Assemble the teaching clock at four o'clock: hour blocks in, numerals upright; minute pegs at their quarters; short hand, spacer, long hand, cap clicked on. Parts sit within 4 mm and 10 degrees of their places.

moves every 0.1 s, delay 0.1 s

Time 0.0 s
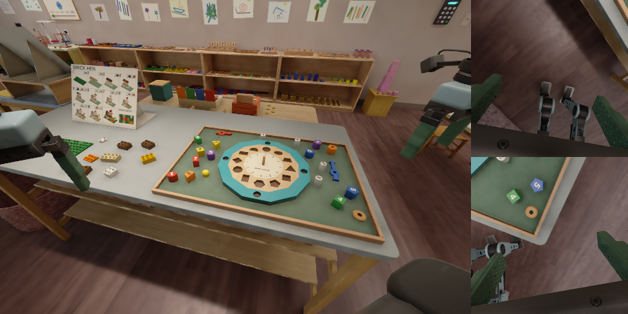C539 R597555323500600499593500538110e637511258 L423558294500600500593500537110e382516230 E478539

hold
B502500496
B508501487
B516503474
B523504461
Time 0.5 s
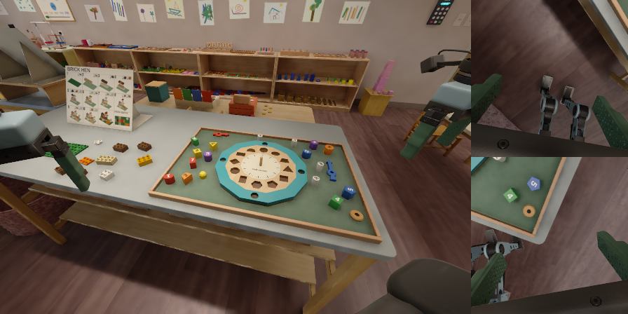C539 R597555323500600500593500538110e637511259 L423557294500600500593500537110e381516229 E478539

B530505450
B536506441
B540506434
B543505429
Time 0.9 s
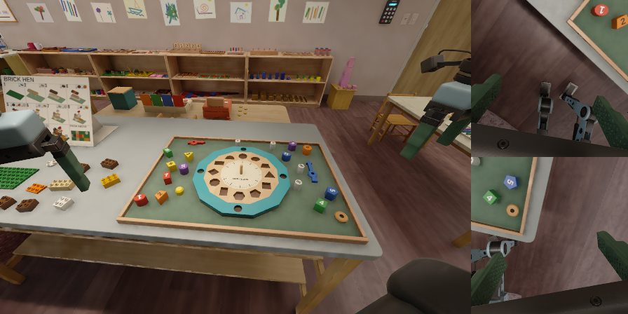C539 R597555323500600499593501538110e637511260 L423558294500600500593500537110e382516225 E478539

B544505427
B544506426
B543506428
B540505432
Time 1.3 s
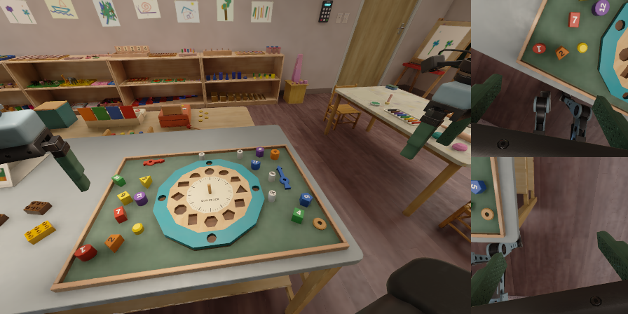C539 R597555323500600499593501538110e637511259 L423558294500600500593500537110e382516224 E478539

B536505439
B531505448
B525504459
B518503471
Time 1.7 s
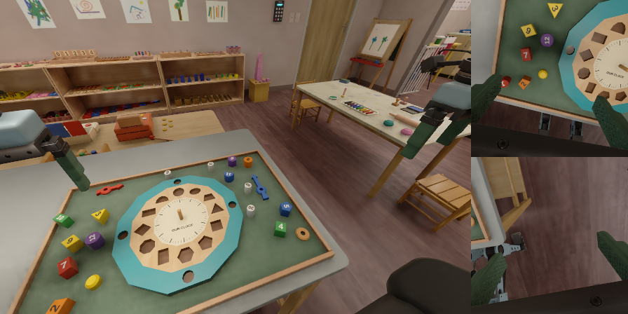C539 R597555323500600499593501538110e637511259 L423558294500600500593500537110e382516227 E478539

B510502483
hold
hold
hold
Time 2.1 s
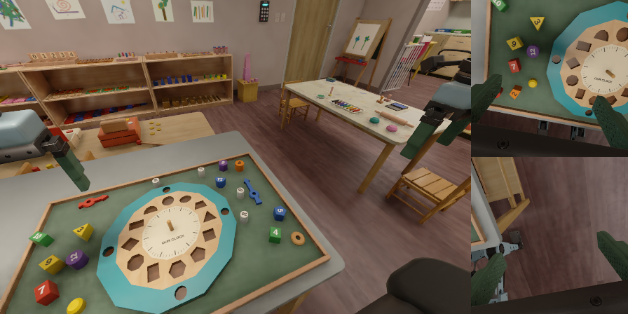C539 R597555323500600499593501538110e638511258 L423558294500600500593500537110e382516230 E478539

hold
hold
E505505
E526523
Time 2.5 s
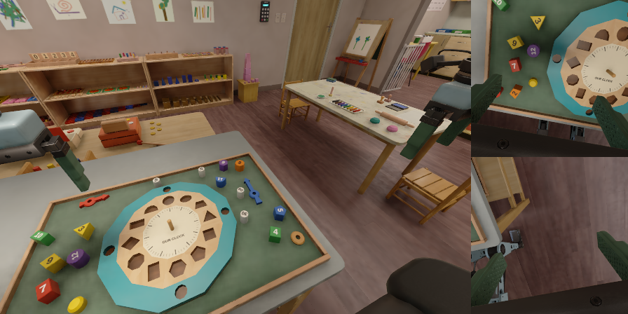C539 R597555322500600499593500538110e638511258 L423558294500600500593500537110e382516230 E478539

E555549
E579571
E583575
E565559
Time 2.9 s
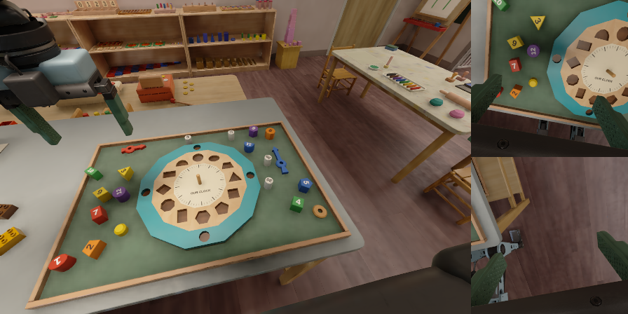C551 R617550300500600499599500515110e641506228 L441553312500600500599500515110e386511260 E491551

hold
hold
hold
hold
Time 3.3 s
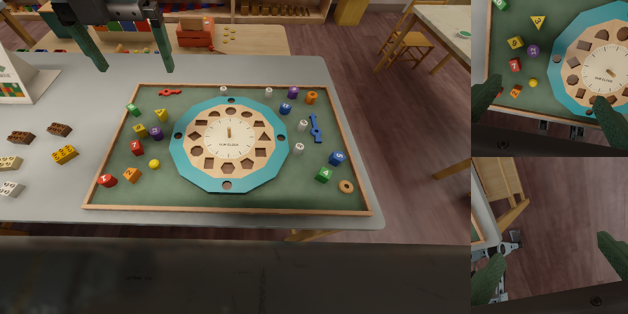C560 R627547281500600499600500498110e638503206 L456550324500600500600500498110e393508282 E501560

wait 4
R500503500500500501500
R499507500500501502500e504509500
R499511500500502503500e506515501
R498516500499502503500e508520503
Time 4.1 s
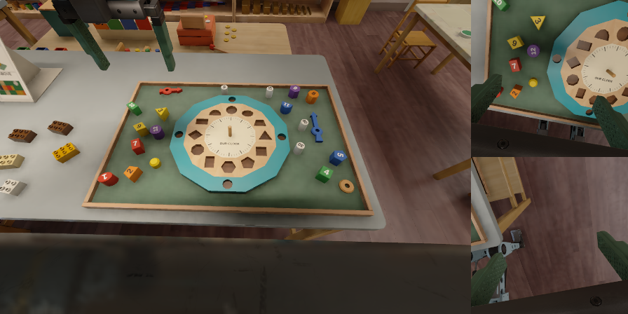C560 R627549280498600499600502497110e639505205 L457550324500600500600500497110e393508282 E501560

R495520501499502504500e509524505
R492523503499501505500e509528507
R488526506498501506500e509532512
R482528509498500506500e509537515
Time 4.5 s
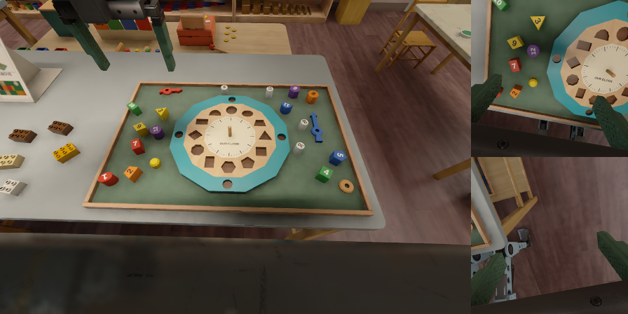C560 R625557281492600498600508494110e643515207 L456550324500600500600500497110e393508282 E501560

R477528511498499505500e507537520
R472527514498497505500e505537525
R467525516499496504500e502538531
R463522518499495503500e498535536
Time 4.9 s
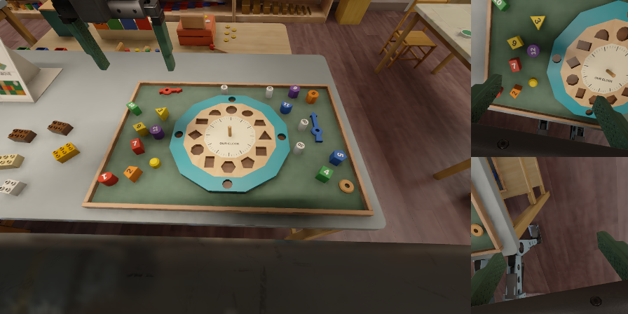C560 R616569286483598495599516496110e646531216 L456550324500600500600500497110e393508282 E501560

R459518519499494501500e494529540
R456513520500492499500e491524542
R455509518501492498500e487519544
R456505517502492497500e486513541
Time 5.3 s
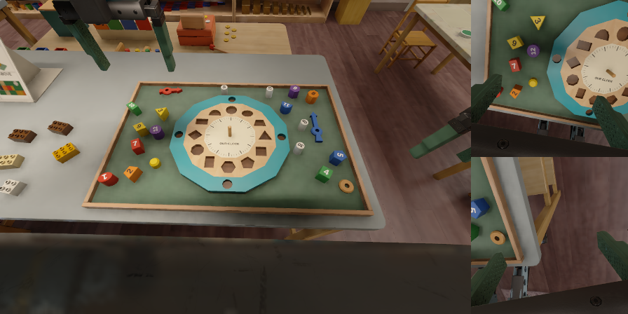C560 R598577294483598492598518505110e643545234 L456550324500600500600500497110e393508282 E501560

R457502515503491496500e484508540
R460500513503492495500e482504539
R464498510503493495500e482500535
R468497509504493495500e482499531
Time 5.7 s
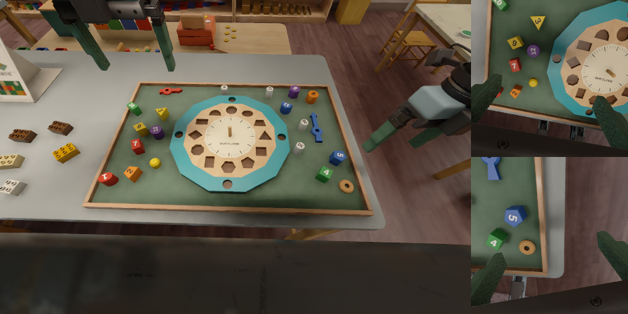C560 R580579301490599494598511518110e636549252 L457550324500600500600500497110e393508282 E501560

R473496507504494495500e484496526
R479496504503495496500e487495520
R484497503503496497500e489496515
R489498502502498498500e494497509
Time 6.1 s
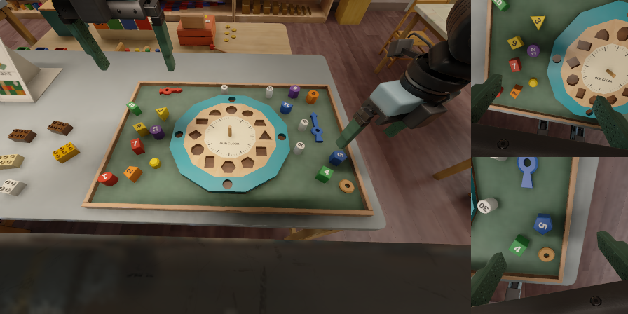C560 R568577304498600498596502527110e629547264 L457550324500600500600500497110e393508282 E501560

R495499501
hold
R500500500
hold
hold
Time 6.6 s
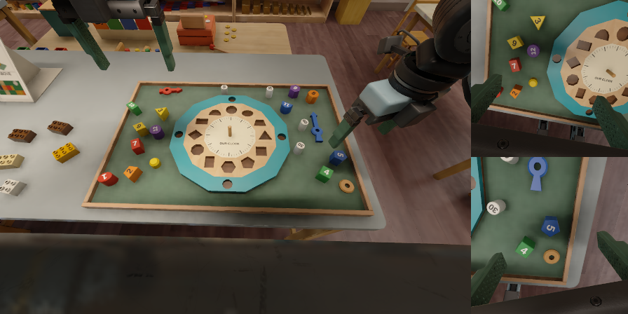C560 R565577304500600500596500529110e627546267 L456550324500600500600500497110e393508282 E501560

R498502498500496500460 L499500500500501500460
R495506495500491500460e501496499 L498502500500503500460
R488514488500480500460e500496500 L494508501500508500460
R483521482500469500460e498504501 L490517502500513500460
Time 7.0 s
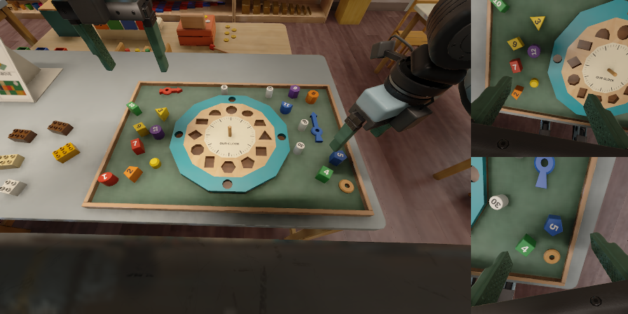C560 R563579303500600500592500538088e627546266 L456551324500600500600500493081e392509282 E501560

R480525479500464499460e495511504 L484528503500520500465
R481524480500466500474 L479536504500527500500
R486517486500476500500 L474540504500532500500
R492509492500487500500 L473540504500535500500
